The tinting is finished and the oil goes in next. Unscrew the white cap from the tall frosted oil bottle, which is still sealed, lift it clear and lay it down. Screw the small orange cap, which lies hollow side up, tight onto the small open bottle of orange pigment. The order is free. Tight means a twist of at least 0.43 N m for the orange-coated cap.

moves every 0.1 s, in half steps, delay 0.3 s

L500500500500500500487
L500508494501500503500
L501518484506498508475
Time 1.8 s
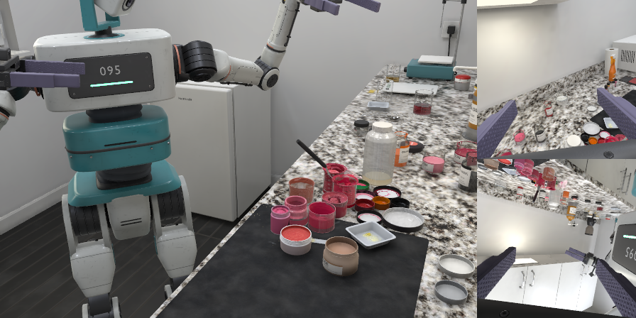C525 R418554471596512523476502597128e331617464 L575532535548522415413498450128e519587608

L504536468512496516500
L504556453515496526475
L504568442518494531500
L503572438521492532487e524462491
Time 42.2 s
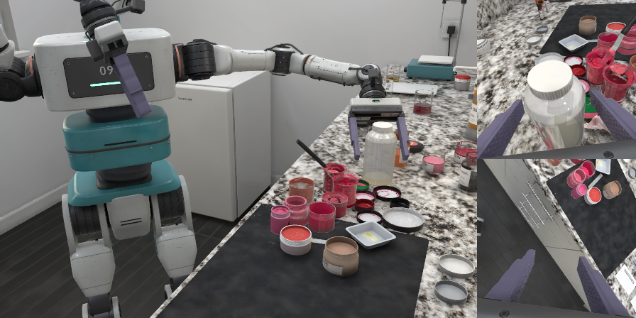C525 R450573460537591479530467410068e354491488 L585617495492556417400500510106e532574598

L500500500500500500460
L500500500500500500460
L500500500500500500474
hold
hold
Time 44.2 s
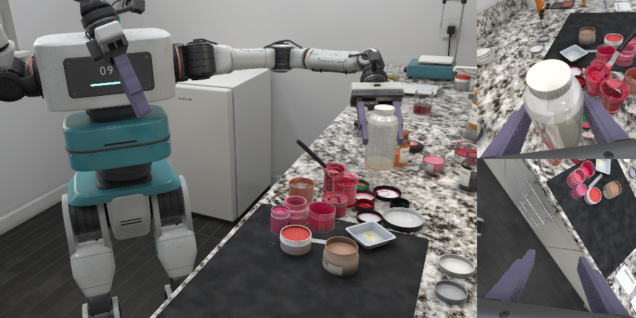C525 R450573460537591479530467410068e354491488 L585606495492556417400500510071e532572599

L487490500500504500500
R502500501501502503500 L471478497500508500500
R504502501505502506500 L447462496500516500500
R506502502506502506500 L426452495500522500500e496504505
R504502499505504506500 L412454493500526500500e494508506
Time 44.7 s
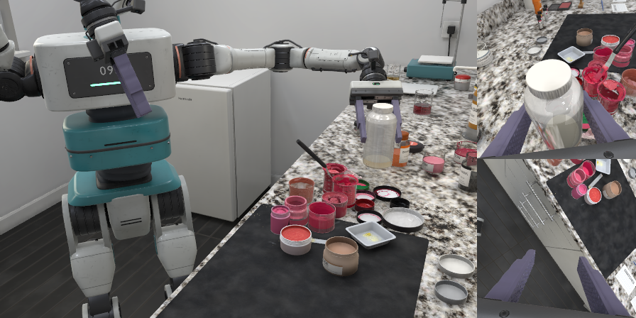C525 R450573460536591479529468410068e355491488 L582604495489556418401500513071e532571599

R504504499504504508500 L403462488499528502500
R506504502506502508500 L399476483499528502500
R506502500506502508500 L395488480500526500500
R504502499506504508500 L393496479500526500500e500504500
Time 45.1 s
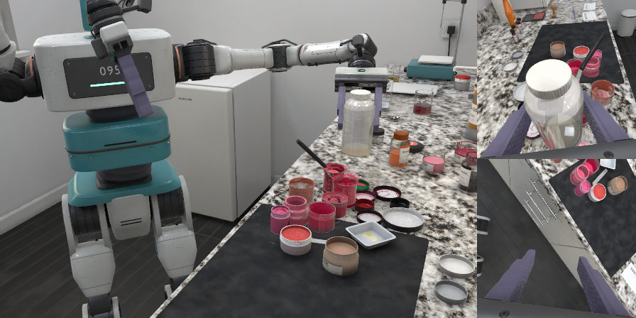C525 R451574460530594482529473408068e359491486 L563594493474556421405500531071e530572601

R504502501506504506500 L394502477499524502500e504504495
R506502502506504506500 L395508475499524502500e504504495
R506502500504504508500 L395512473500524500500
R504504499504502508500 L397516474500524500500
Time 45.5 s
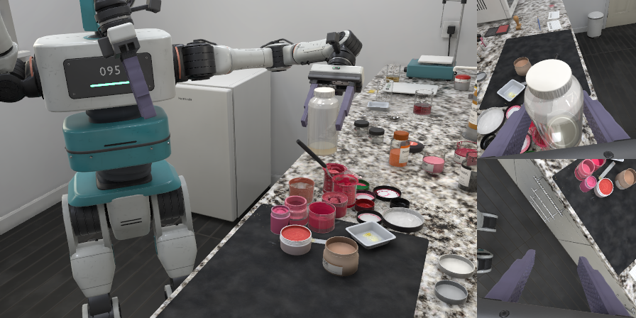C525 R452574460524596486528479406068e364493485 L539593489460556428413500549071e530572601

R504502501506502508500 L397518474499524502500
R506502502506504508500 L400518471499522502500
R506502500504504508500 L400520471500522500500e527492460
R504502499504504508500 L400520471500524500500e532492453
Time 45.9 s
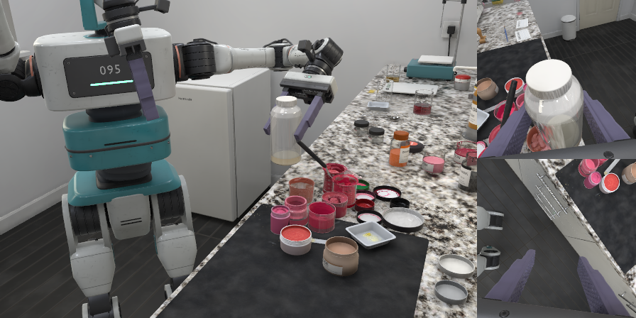C525 R453575460518598490527485405068e369494483 L516596483447556436423500564071e533570597

R504502501506504508500 L401516469500522500500e534486439
R506502500506504506500 L402516465500522500500
R506502500505502506500 L402516465498524499500
R504502499504502508500 L403512463500524500500
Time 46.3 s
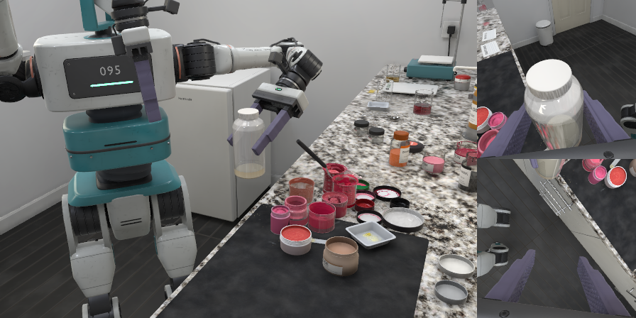C525 R454575460512599493525490404068e374496482 L493601476437556447436500576071e540568587

R506502502506504508500 L405508462500524500500
R506502502506504508500 L406502460500524500500
R504504499504504508500 L410494459497524501500e506478380
R504508499502502507500 L424490463497522501500e498476394
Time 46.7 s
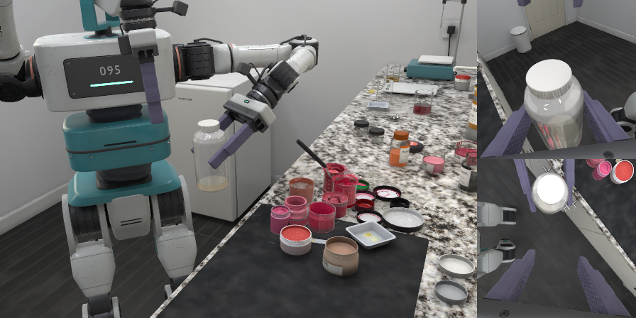C525 R456575460506600497523495403068e379498481 L471604468428556460451500587071e547563565

R504516501503502505500 L441490469498518499500e492486412
R502526501503502503500 L464492480500510500500e492494445
R500534500 L484496491500504500500
R501530503 L495498496
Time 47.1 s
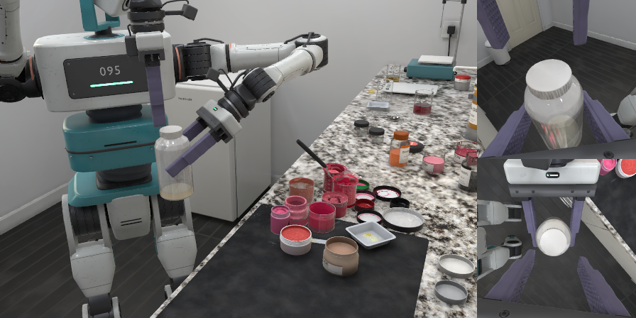C525 R457578460501600499521499402068e384500480 L454602460422556473467500595071e547559541

R500518500
R500508500
R500502500
hold
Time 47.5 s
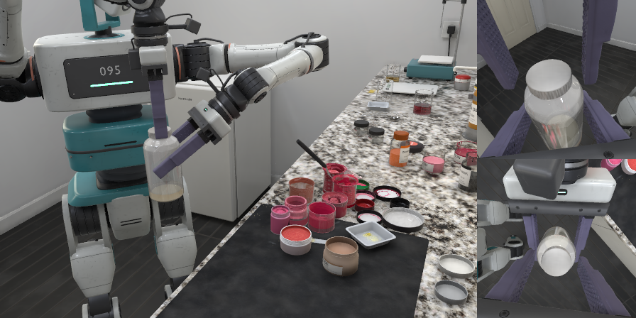C525 R457584461500600500520500402068e385502479 L451602459421556474469500595071e547558538

hold
R500500500500500500470
hold
hold
